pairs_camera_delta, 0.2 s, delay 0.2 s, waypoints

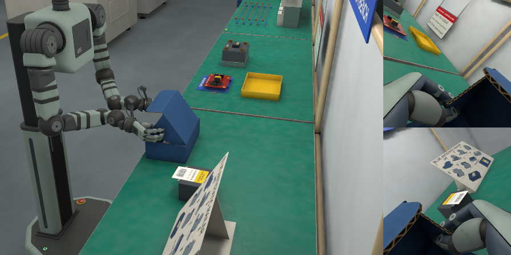R -115 13 1683, 99 3 16, 11 56 -82, 1, tips 12 30 105, 19 42 105, 2 45 106, -11 45 103. L -62 -87 1891, 82 32 -48, -56 25 -79, 1, tips 11 -32 104, 17 -44 106, 3 -47 106, -10 -47 103. Base. Camera 940, 2 -88 -47

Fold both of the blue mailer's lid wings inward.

R: position x=+0 y=-1 z=+2 rotation rx=+0.1 ry=-0.6 rz=-0.2 grip=+19 thumb thumb_x=+0 thumb_y=-9 thumb_z=+0 index index_x=+0 index_y=+13 index_z=+0 middle middle_x=+0 middle_y=+12 middle_z=-1 ring ring_x=+1 ring_y=+10 ring_z=+0 | L: position x=-2 y=+3 z=-1 rotation rx=-0.3 ry=+0.6 rz=+1.0 grip=-1 thumb thumb_x=+5 thumb_y=-13 thumb_z=-4 index index_x=-1 index_y=+10 index_z=-4 middle middle_x=+0 middle_y=+7 middle_z=-4 ring ring_x=+1 ring_y=+8 ring_z=-4 | base forward=+0 left=+0 turn_left=+0.0
